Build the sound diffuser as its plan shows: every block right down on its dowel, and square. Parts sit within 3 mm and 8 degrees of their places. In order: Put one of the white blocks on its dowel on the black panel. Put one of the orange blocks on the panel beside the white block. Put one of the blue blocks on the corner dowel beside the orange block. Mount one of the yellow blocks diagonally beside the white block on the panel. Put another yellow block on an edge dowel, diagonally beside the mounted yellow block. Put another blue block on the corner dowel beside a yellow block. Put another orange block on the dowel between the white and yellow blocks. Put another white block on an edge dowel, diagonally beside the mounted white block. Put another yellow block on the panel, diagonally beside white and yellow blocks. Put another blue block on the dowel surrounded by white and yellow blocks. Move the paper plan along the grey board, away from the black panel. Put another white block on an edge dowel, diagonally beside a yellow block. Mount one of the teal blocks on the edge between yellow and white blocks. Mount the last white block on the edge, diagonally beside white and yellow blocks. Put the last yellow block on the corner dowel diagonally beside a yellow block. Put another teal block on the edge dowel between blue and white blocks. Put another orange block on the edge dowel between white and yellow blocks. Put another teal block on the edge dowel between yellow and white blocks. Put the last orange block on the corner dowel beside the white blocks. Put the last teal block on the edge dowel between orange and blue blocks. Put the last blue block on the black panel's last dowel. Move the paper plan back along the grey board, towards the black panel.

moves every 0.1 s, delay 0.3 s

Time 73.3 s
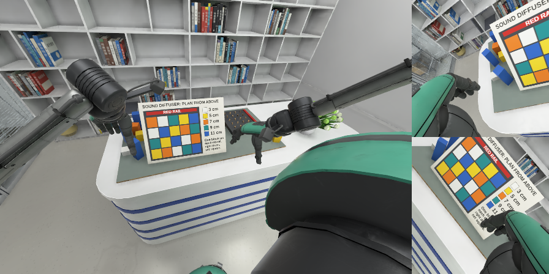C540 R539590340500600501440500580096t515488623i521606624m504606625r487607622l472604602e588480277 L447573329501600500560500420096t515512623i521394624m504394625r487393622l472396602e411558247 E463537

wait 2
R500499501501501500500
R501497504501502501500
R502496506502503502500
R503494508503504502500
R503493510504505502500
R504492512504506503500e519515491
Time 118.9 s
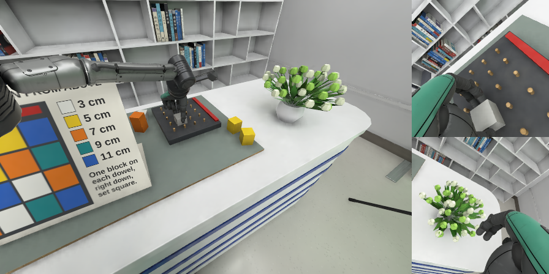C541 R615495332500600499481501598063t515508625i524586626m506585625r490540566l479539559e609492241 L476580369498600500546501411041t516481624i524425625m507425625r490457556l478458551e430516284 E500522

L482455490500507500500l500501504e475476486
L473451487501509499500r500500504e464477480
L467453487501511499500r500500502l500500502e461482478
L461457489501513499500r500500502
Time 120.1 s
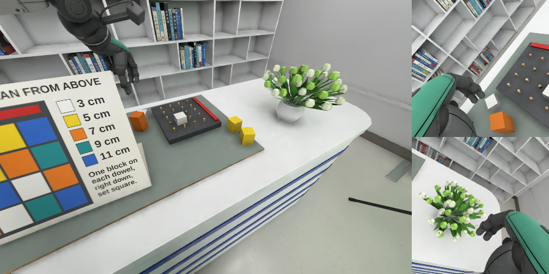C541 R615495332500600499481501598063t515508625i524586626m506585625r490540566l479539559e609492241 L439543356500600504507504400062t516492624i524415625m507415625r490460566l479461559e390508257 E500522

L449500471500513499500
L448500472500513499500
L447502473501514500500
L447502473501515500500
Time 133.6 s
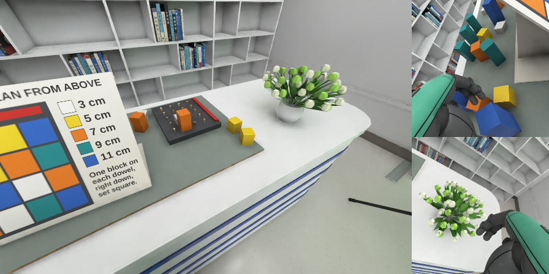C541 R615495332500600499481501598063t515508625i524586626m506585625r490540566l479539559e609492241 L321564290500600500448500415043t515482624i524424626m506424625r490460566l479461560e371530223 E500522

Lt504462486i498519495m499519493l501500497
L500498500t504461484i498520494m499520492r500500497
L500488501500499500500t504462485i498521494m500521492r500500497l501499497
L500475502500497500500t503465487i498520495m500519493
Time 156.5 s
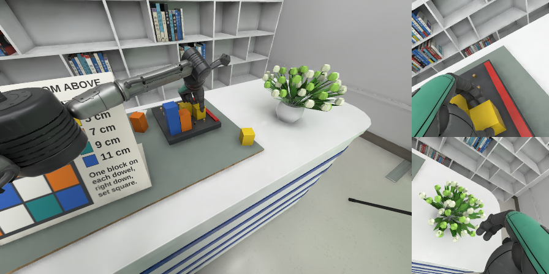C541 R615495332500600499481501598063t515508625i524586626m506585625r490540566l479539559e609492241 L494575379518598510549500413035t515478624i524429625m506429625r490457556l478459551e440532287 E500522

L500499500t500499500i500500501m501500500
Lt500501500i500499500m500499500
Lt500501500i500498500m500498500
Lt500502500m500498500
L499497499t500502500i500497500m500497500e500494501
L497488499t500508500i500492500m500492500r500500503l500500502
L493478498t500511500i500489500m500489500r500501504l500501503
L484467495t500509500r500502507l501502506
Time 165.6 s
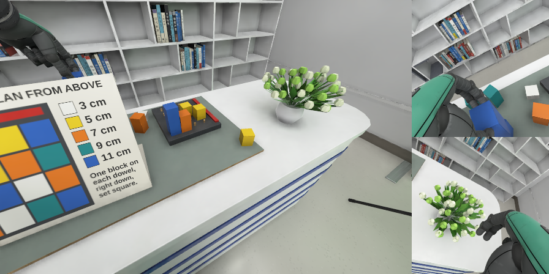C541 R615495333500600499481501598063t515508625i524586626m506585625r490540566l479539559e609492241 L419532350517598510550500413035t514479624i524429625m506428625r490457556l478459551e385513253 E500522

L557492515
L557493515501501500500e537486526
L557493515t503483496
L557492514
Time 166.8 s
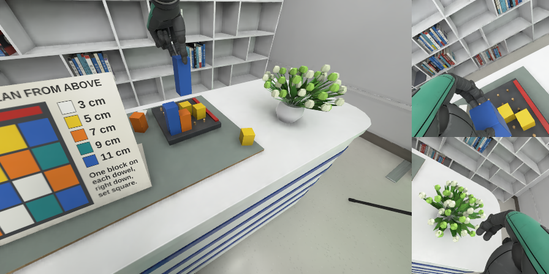C541 R615495333500600500481500598063t515508625i524586626m506585625r490540566l479539559e609492241 L488529367518598510549500413035t515479624i524429625m506429625r490457556l478459551e436503280 E500522

L507528502
L502515500
hold
hold
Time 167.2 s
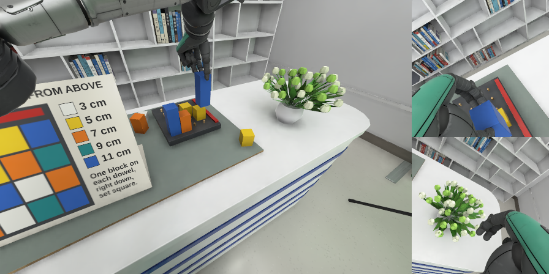C541 R615496333500600499481501598063t515508625i524586626m506585625r490540566l479539559e609492241 L499543371517598510548500412035t515479624i524429625m506429625r490457556l478459551e441509283 E500522

hold
hold
L499502499499500499500
L499505499499501499500
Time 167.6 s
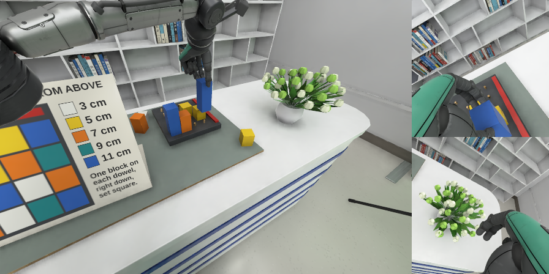C541 R615496333500600499481501598063t515508625i524586626m506585625r490540566l479539559e609492241 L499546371518598511548501412035t515479624i524429625m506429625r490457556l478459551e441509284 E500522

L499510499500501499500
L500515500
L500521500
L500523500
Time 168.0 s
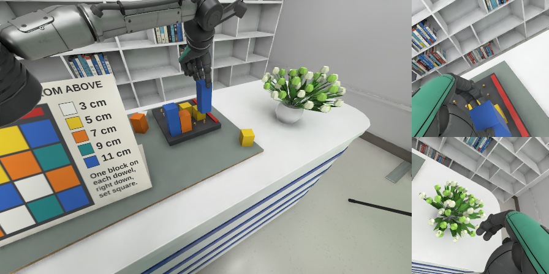C541 R615496333500600499481501598063t515508625i524586626m506585625r490540566l479539559e609492241 L499548371519598510548500412035t515479624i524429625m506429625r490457556l478459551e440510284 E500522

L499521500
L499516500e498503501
L499512500
L500509499t500483496m500508498
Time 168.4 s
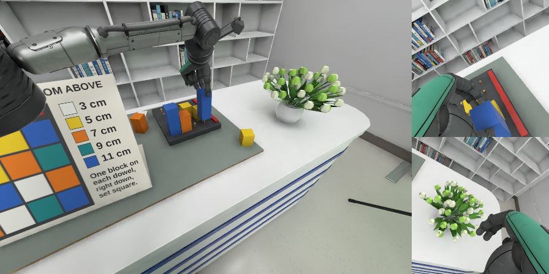C541 R615496333500600499481501598063t515508625i524586626m506585625r490540566l479539559e609492241 L499557371519598510547500412035t515479624i524429625m506429625r490457556l478459551e438514285 E500522

L500506500
hold
hold
hold
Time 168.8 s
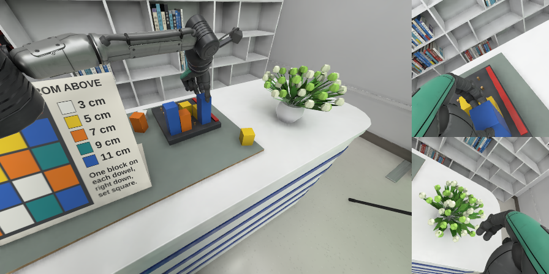C541 R615495333500600499481500598063t515508625i524586626m506585625r490540566l479539559e609492241 L499560371519598510548500412035t515478624i524429625m506428625r490457556l478459551e437515285 E500522

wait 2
L500499499t500492498i499504499m500504499
L500498499t501500500i500501500m500501500
Lt500501500i500499500m500499500
Lt500501500i500498500m500498500
Lt500501500i500497500m500497500
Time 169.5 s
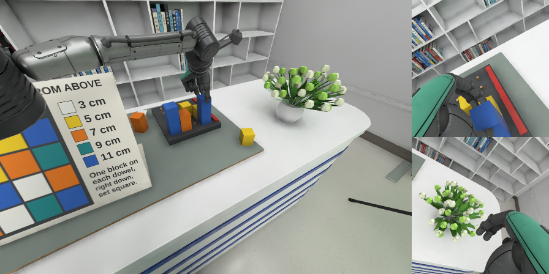C541 R615495333500600499481501598063t515508625i524586626m506585625r490540566l479539559e609492241 L499560370519598510548500412036t514480624i523428625m506428626r490457556l478459551e437515285 E500522

L499497500t500502500i500497500m500497500
L495489500t500507500i500492500m500492500r500502504l500500502
L488481499t500511500i500489500m500489500l500501503
L474476498500501500500t500509500r500502507l501502506
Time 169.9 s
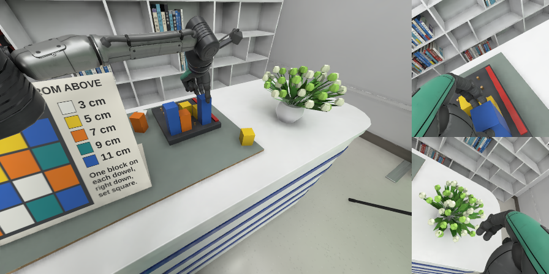C541 R615495333500600499481501598063t515508625i524586626m506585625r490540566l479539559e609492241 L498560370519598510547500412042t515482624i524425626m506424626r490457556l478459551e437514285 E500522

L458476497r500500504
L448479496500502500500r500500504l500500503e457492487
L443484494l500500502e455492484
L442488492500502500500r499500502l500500502e455495482
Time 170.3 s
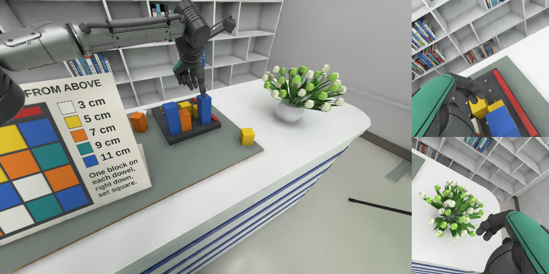C541 R615495333500600499481501598063t515508625i524586626m506585625r490540566l479539559e609492241 L489552370519598510547500412062t515492624i524415626m506415626r490459562l479461556e429512283 E500522

L442493490499502500500e456502480
L442494489499502500500r500501501e458505478
L442497487499502500500r500501501e459506475
L443499484500502500500e460507472
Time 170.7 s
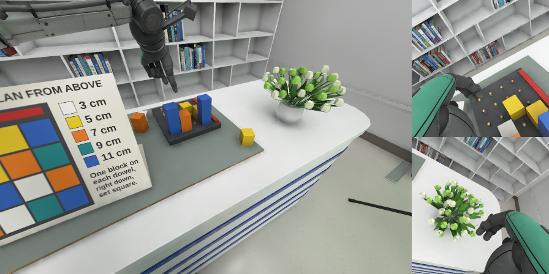C541 R615496333500600499481501598063t515508625i524586626m506585625r490540566l479539559e609492241 L463547367519598509544500410063t515492624i524415626m506414626r490459565l478460559e411510275 E500522

L444500483500502500500e462509470
L444502480e465512470
L445504479499502500500e467512466
L445505477e470512465
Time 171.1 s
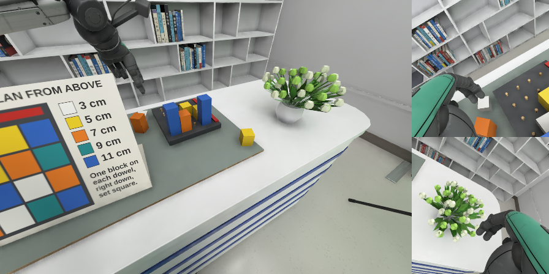C541 R615495333500600499481501598063t515508625i524586626m506585625r490540566l479539559e609492241 L440546361520598509542500409063t515492624i524415626m506414626r490460565l478460559e395513265 E500522

L446505476500502500500e473513465
L446505476
L446505477500502500500
L446505477
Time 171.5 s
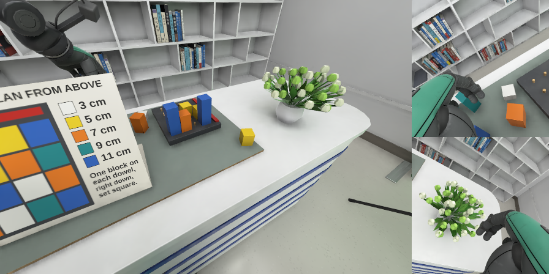C541 R615495333500600499481501598063t515508625i524586626m506585625r490540566l479539559e609492241 L421548353520598509540500408063t515492624i524415626m506414626r490460565l478460559e382518251 E500522

L446504478499502500500
L445502478
L445502478500502500500
L445502477
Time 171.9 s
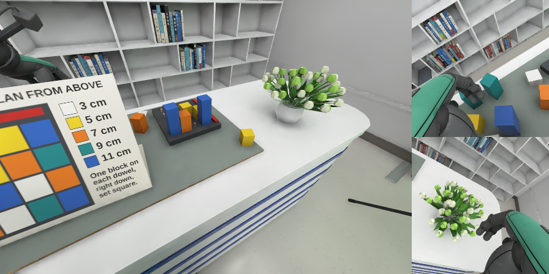C541 R615496333500600499481501598063t515508625i524586626m506585625r490540566l479539559e609492241 L396550343520598508537500407063t515492624i524415626m506414626r490460565l478460559e375525237 E500522

L445503477500501501500
L445503477499501501500
L445503478499502500500
L446504477500502500500
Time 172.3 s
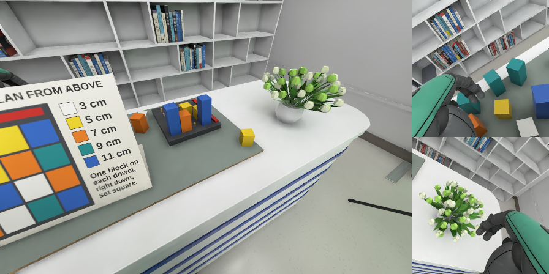C541 R615496333500600499481501598063t515508625i524586626m506585625r490540566l479539559e609492241 L376551335520598508536500407063t515492624i524415626m506414626r490460565l478460559e372529227 E500522

L446506476
L447509476500501500500
L448512476500502500500
L451519475
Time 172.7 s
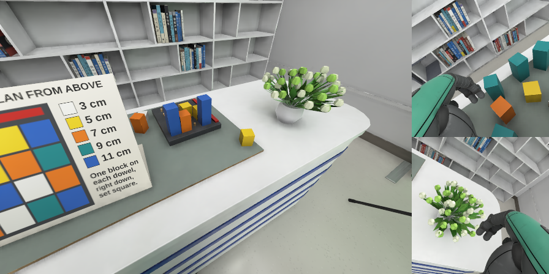C541 R615496333500600499481501598063t515508625i524586626m506585625r490540566l479539559e609492241 L354553326520598507534500406063t515492624i524415626m506414626r490460565l478460559e371531221 E500522

L454525475500502501500
L460528477
L466529479
L475526484
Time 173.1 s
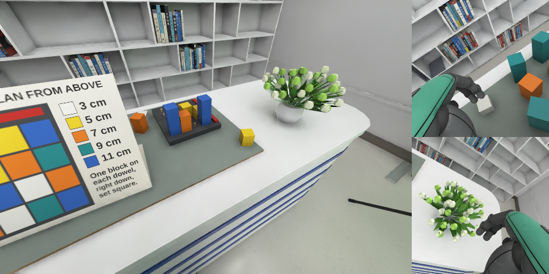C541 R615496333500600499481500598063t515508625i524586626m506585625r490540566l479539559e609492241 L332562315520598506531500405063t515492624i524415626m506414626r490460565l478460559e371532218 E500522

L483520489500501500500
L492511495
L497504498
hold
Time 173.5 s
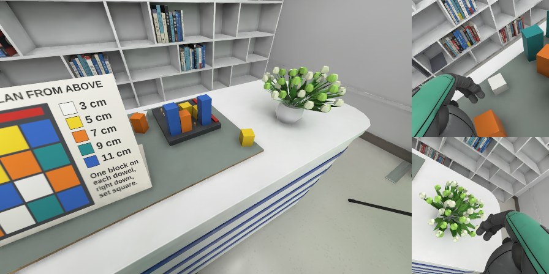C541 R615496333500600499481501598063t515508625i524586626m506585625r490540566l479539559e609492241 L323571310521598506530500404063t515492624i524415626m506414626r490460565l478460559e371533218 E500522

hold
hold
L501506501t500494500i500505500m500506500
L501512501500500501500t500489500i500511500m500511500
L501515500t500488500i500512500m500512500
